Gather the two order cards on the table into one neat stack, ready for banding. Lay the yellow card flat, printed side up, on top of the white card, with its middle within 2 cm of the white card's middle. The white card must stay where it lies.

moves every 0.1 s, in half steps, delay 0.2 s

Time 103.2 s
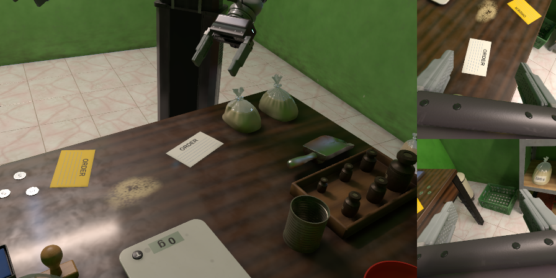C535 R380583529453537420416509553094e376502588 L506597461462568437419509558094e533494471

L399512456515476489500
L413510462510480493500
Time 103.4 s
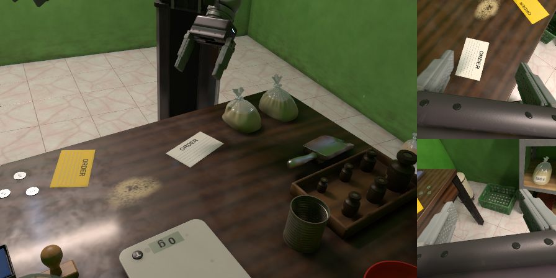C535 R379583529453537420416509553094e376502588 L494599456474575439414511550094e509490472

L435508472506486498500
L454506481502490501500
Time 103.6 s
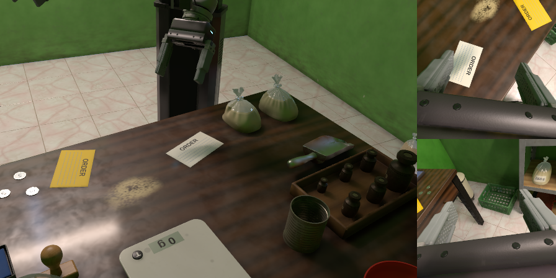C535 R379583529453537420416509553094e376502588 L487600452479577440412511546094e495487477

L461506483502490501500
L459506483502490499500
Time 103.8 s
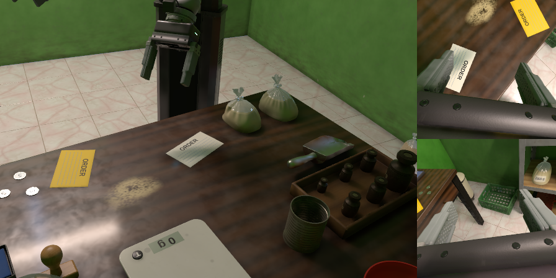C535 R379583529453537420416509553094e376502588 L482601450481578440410511542094e490487479

L442512474501486502500
L419520460499480502500
